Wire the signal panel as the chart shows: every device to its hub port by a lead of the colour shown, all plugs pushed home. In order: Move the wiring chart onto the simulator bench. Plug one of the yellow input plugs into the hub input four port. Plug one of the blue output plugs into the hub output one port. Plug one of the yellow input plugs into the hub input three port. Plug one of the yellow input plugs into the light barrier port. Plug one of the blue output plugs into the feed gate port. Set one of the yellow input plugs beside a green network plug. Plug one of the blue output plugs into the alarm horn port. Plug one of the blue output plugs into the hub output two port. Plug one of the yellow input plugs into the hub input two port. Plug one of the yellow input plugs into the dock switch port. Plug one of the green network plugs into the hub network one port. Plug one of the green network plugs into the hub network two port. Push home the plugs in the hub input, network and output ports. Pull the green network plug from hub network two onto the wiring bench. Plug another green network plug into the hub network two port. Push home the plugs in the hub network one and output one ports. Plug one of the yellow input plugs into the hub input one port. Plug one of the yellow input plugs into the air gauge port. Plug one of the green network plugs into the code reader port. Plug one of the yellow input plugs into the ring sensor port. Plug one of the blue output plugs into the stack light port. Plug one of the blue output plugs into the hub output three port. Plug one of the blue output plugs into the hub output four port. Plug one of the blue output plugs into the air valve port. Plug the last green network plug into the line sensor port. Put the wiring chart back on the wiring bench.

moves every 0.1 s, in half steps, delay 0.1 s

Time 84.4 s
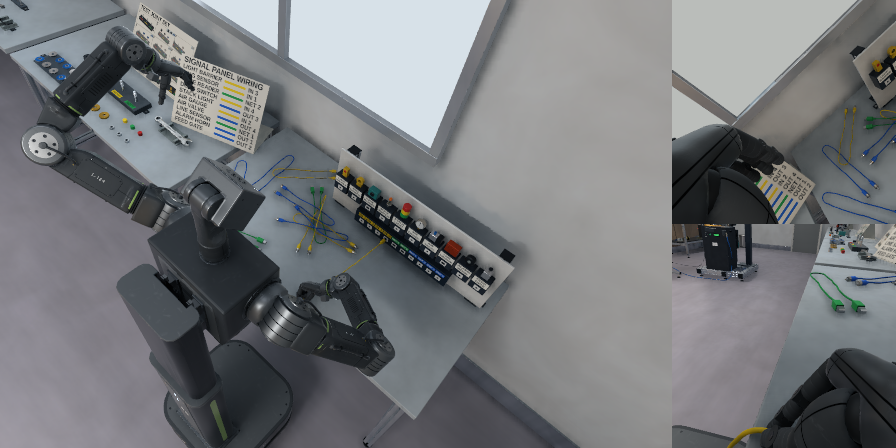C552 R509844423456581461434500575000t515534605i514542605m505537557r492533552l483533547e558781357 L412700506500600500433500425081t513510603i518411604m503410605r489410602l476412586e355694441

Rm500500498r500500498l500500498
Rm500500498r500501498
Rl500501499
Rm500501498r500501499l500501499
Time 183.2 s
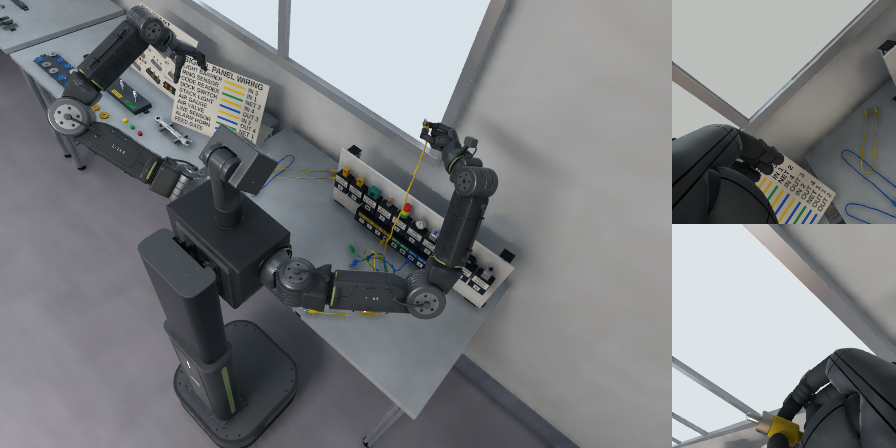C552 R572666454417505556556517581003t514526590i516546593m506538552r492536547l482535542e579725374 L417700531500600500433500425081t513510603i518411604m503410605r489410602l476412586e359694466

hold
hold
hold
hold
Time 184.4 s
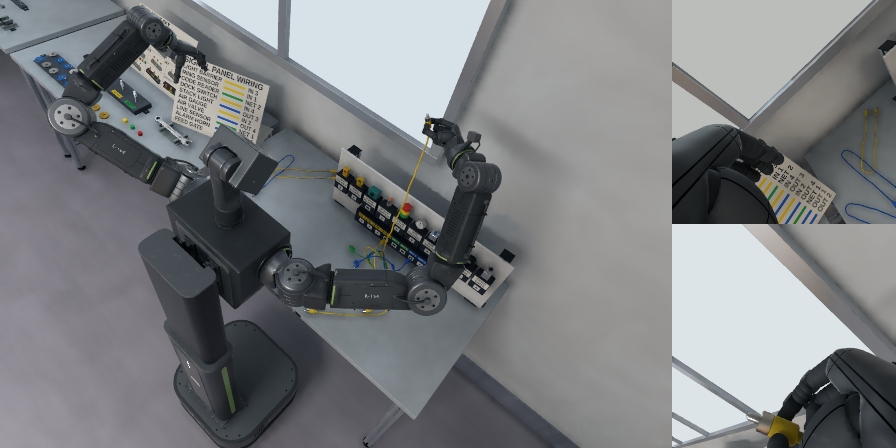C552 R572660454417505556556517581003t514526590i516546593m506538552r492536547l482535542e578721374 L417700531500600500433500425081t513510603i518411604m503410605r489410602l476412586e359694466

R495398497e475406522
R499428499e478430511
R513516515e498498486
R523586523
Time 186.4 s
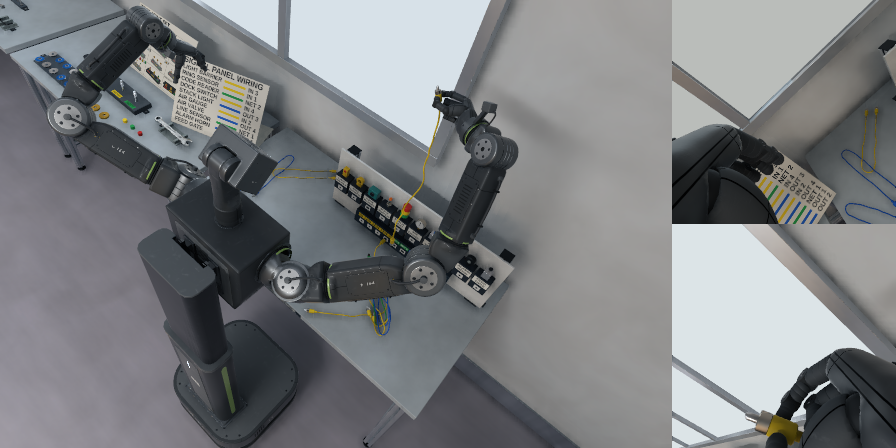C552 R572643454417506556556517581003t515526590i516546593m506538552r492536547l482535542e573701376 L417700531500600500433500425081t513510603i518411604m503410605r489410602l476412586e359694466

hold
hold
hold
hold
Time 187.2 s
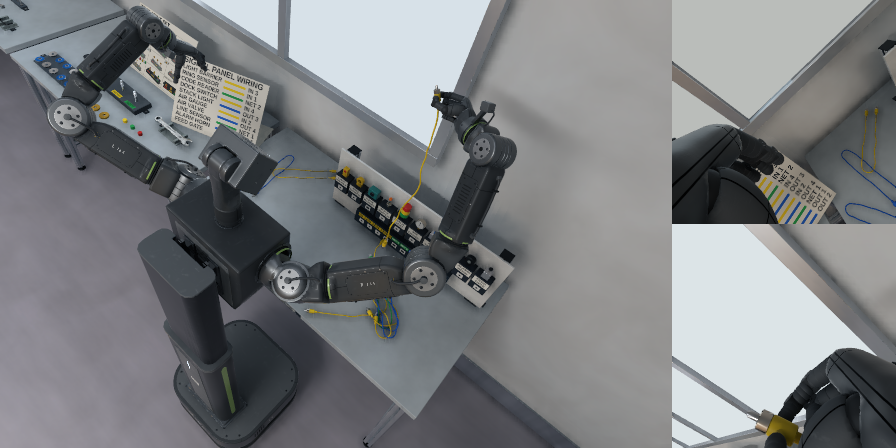C552 R572643454418505556556517581004t516526590i515547593m506538552r492536547l482535542e573701375 L417700531500600500433500425081t513510603i518411604m503410605r489410602l476412586e359694466

hold
hold
hold
hold
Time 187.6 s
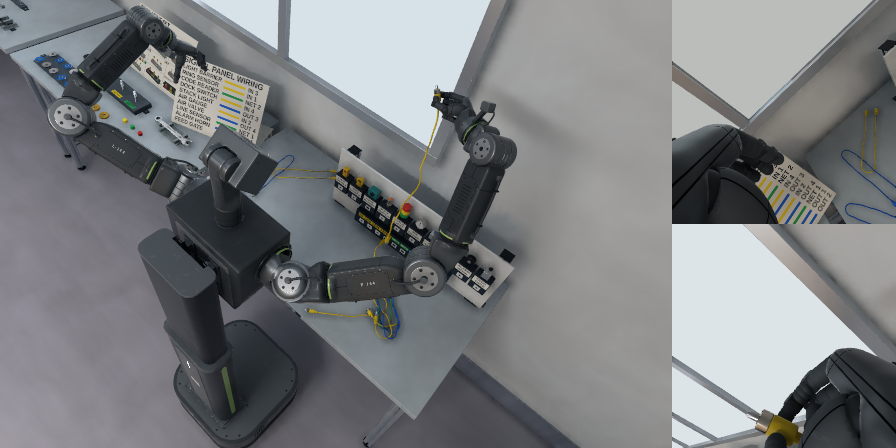C552 R572643454418505556556517581004t516526590i515547593m506538552r492536547l482535542e573701375 L417700531500600500433500425081t513510603i518411604m503410605r489410602l476412586e359694466

hold
hold
hold
hold
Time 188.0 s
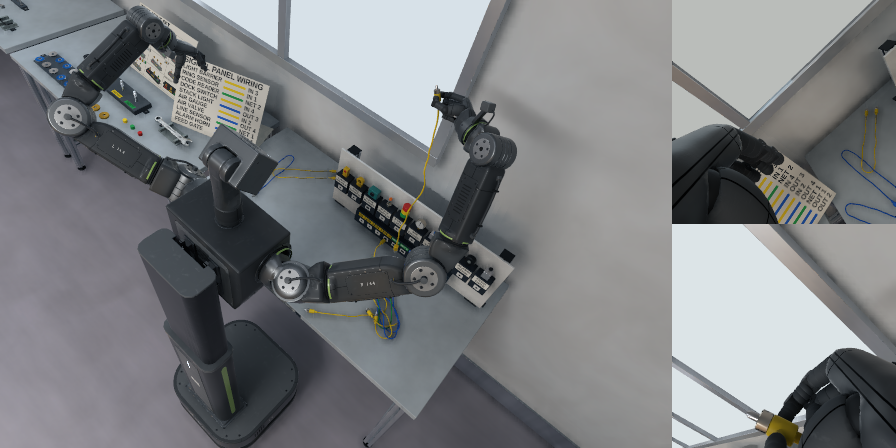C552 R572643454418505556556517581004t516526590i515547593m506538552r492536547l482535542e573701375 L417700531500600500433500425081t513510603i518411604m503410605r489410602l476412586e359694466

hold
hold
hold
hold
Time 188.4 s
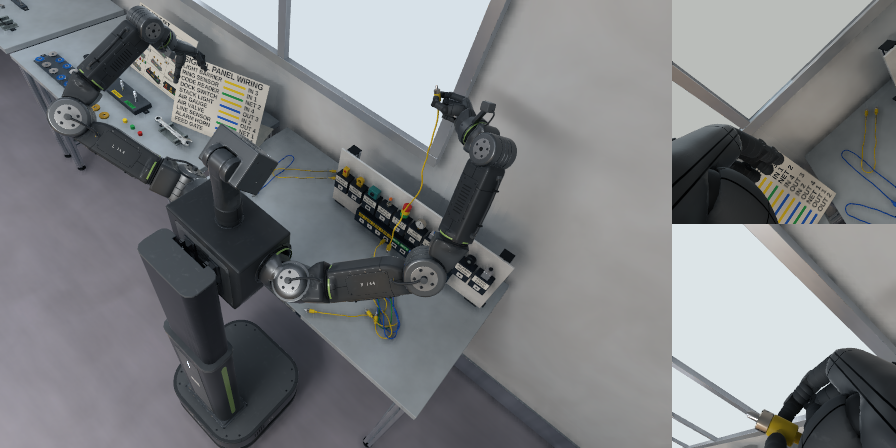C552 R572643454418505556556517581004t516526590i515547593m506538552r492536547l482535542e573701375 L417700531500600500433500425081t513510603i518411604m503410605r489410602l476412586e359694466

hold
hold
hold
hold
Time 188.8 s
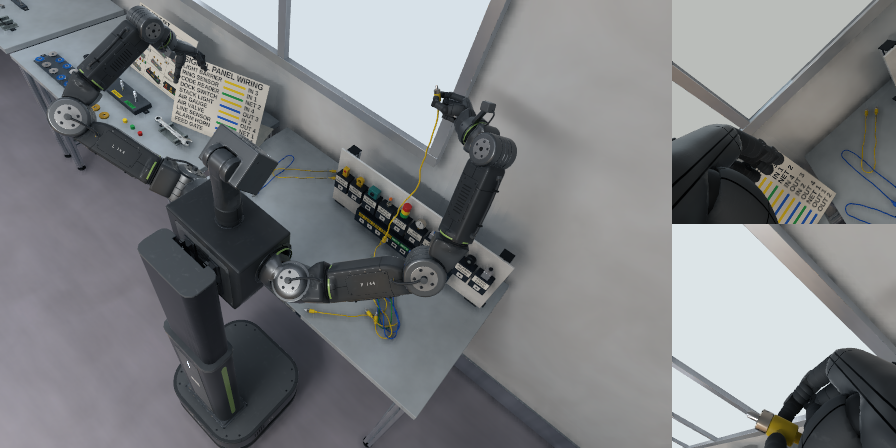C552 R572643454418505556556517581004t516526590i515547593m506538552r492536547l482535542e573701375 L417700531500600500433500425081t513510603i518411604m503410605r489410602l476412586e359694466

hold
hold
hold
hold
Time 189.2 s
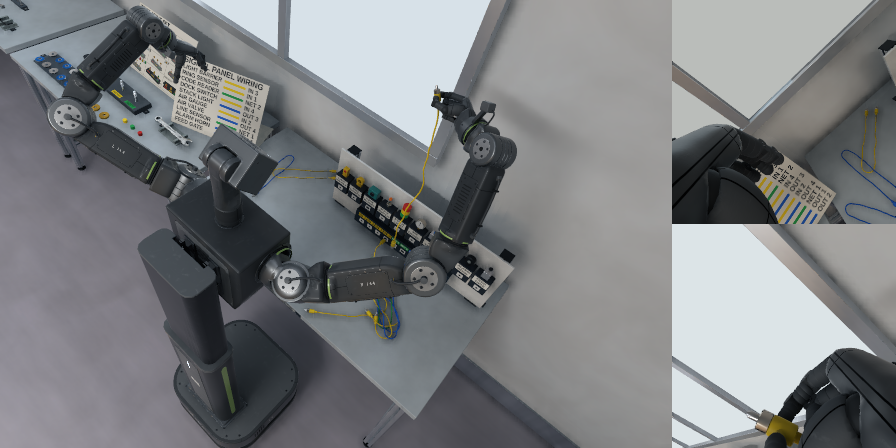C552 R572643454418505556556517581004t516526590i515547593m506538552r492536547l482535542e573701375 L417700531500600500433500425081t513510603i518411604m503410605r489410602l476412586e359694466

hold
hold
Rt499506498
hold
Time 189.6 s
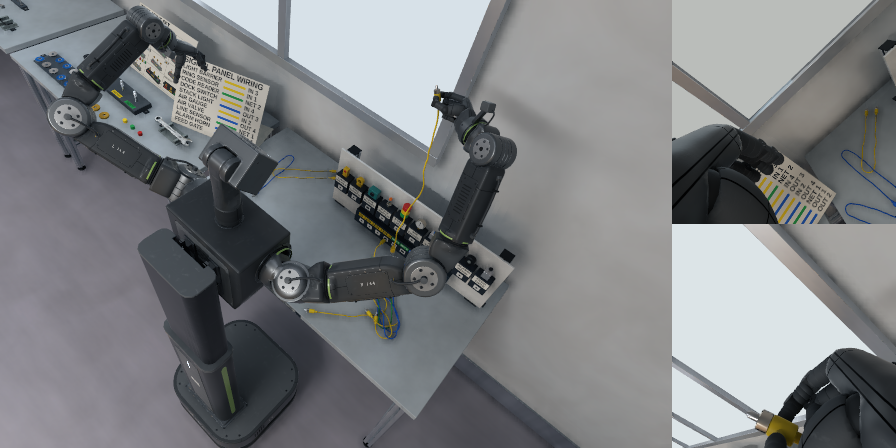C552 R572643454418505556556517581004t516526590i515547593m506538552r492536547l482535542e573701375 L417700531500600500433500425081t513510603i518411604m503410605r489410602l476412586e359694466

hold
hold
hold
hold
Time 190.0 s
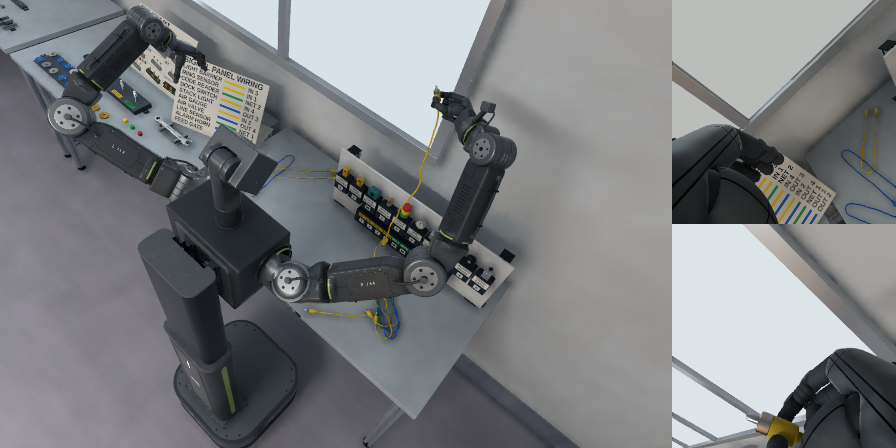C552 R572643454418505556556517581004t514526591i515547593m506538552r492536547l482535542e573701375 L417700531500600500433500425081t513510603i518411604m503410605r489410602l476412586e359694466

hold
hold
hold
hold
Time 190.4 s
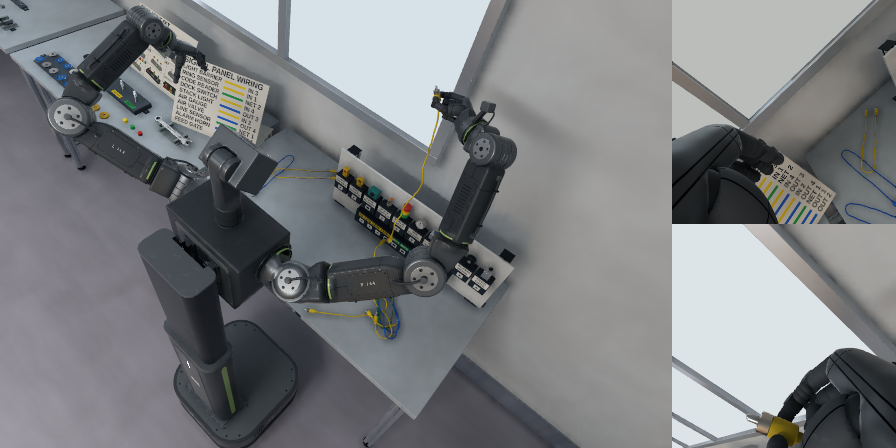C552 R572643454418505556556517581004t514526591i515547593m506538552r492536547l482535542e573701375 L417700531500600500433500425081t513510603i518411604m503410605r489410602l476412586e359694466

hold
hold
hold
hold
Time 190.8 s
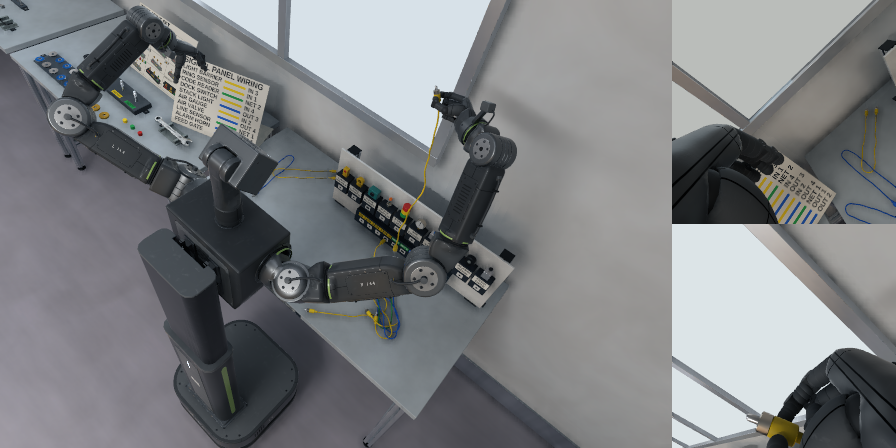C552 R572643454418505556556517581004t514526591i515547593m506538552r492536547l482535542e573701375 L417700531500600500433500425081t513510603i518411604m503410605r489410602l476412586e359694466

hold
hold
hold
hold
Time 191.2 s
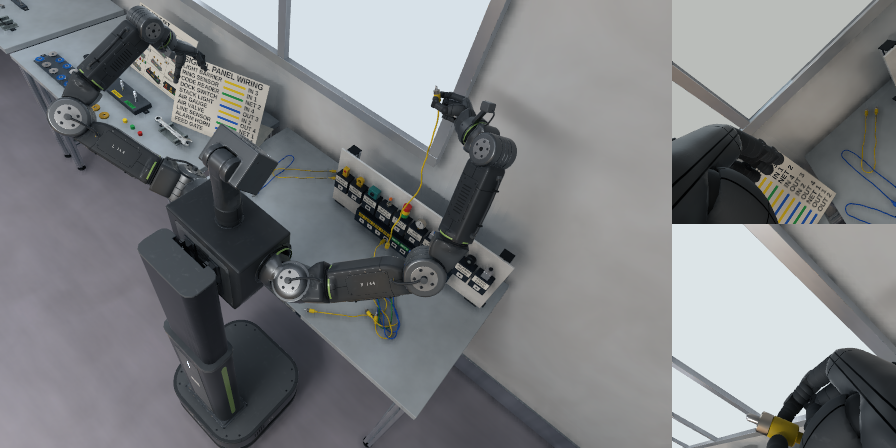C552 R572643454418505556556517581004t514526591i515547593m506538552r492536547l482535542e573701375 L417700531500600500433500425081t513510603i518411604m503410605r489410602l476412586e359694466

hold
hold
hold
hold
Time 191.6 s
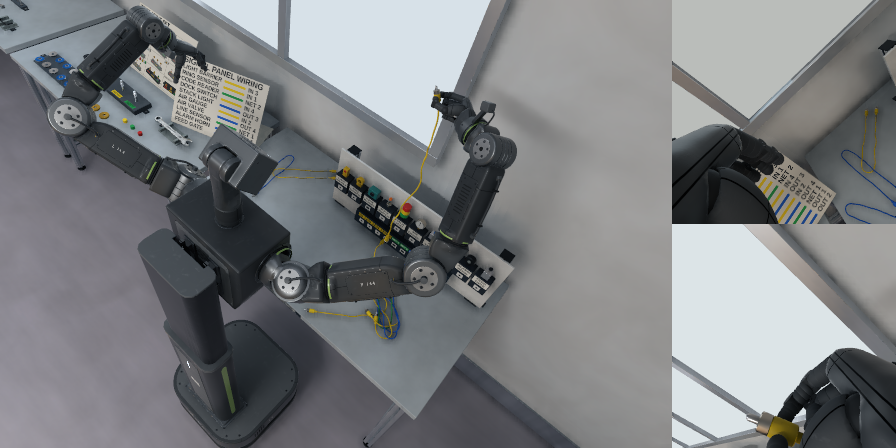C552 R572643454418505556556517581004t514526591i515547593m506538552r492536547l482535542e573701375 L417700531500600500433500425081t513510603i518411604m503410605r489410602l476412586e359694466

hold
hold
hold
hold
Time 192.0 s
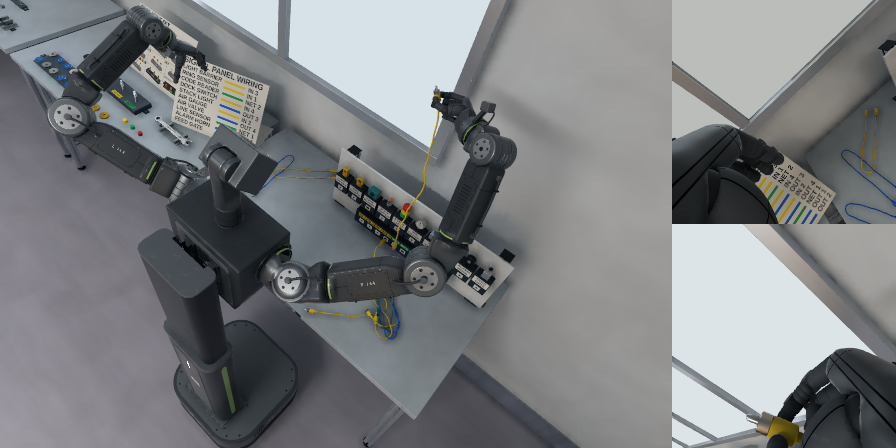C552 R572643454418505556556517581004t514526591i515547593m506538552r492536547l482535542e573701375 L417700531500600500433500425081t513510603i518411604m503410605r489410602l476412586e359694466

B497507500
B491519500
B484532500
B479543500
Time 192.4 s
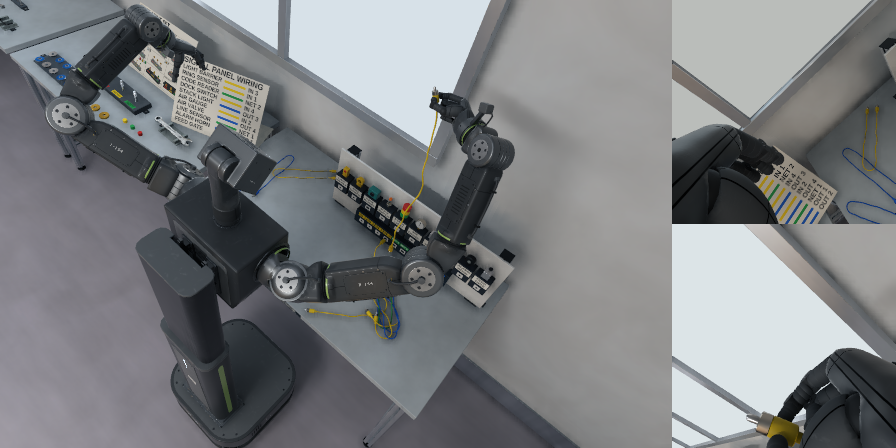C552 R570644455417504556556517581004t514526591i515547593m506538552r492536547l482535542e569701376 L414699531499600500433499425081t513510603i518411604m503410605r489410602l476412586e356694467

B475551501
B473556501
B472556501
B474553500
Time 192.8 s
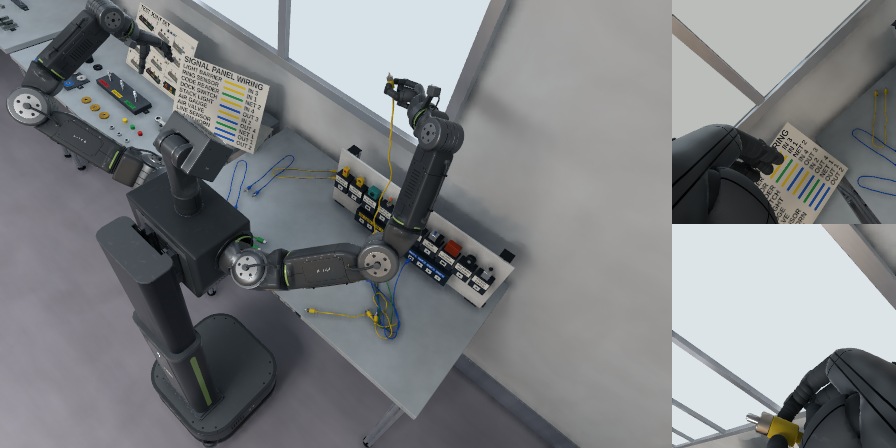C552 R543643462417506556556516581004t514526591i515547593m506538552r492536547l482535542e548701383 L388700539500600500434500425081t513510603i518411604m503410605r489410602l476412586e334694472

B477546500
B483537500
B489524500
B495511500
